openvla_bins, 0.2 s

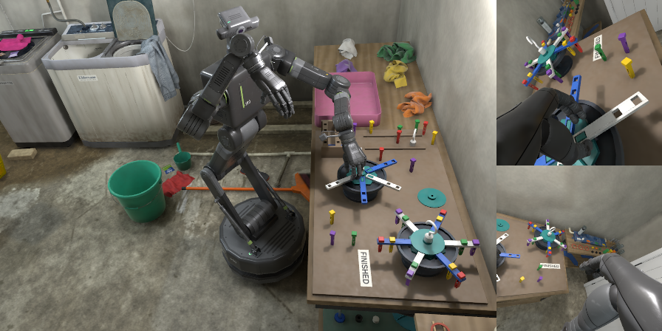R 92 -193 1340, 12 74 66, 74 38 -55, 96, tips 15 -12 123, 21 106 124, 4 106 125, -13 107 122, -28 104 102. L 428 35 1723, 11 74 66, -36 -59 72, 33, tips 15 -23 124, 24 -70 125, 6 -71 125, -10 -40 66, -22 -39 59. Base. Camera 1352, -12 -74 -66

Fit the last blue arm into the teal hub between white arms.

128 128 128 128 128 128 255 128 128 128 128 128 128 128 128 128 128 128 128 128 128 128 127 124 125 128 128 128 88 128 128 128 128 128 128 128 128 128 128 128 128 128 128 128 128 128 128
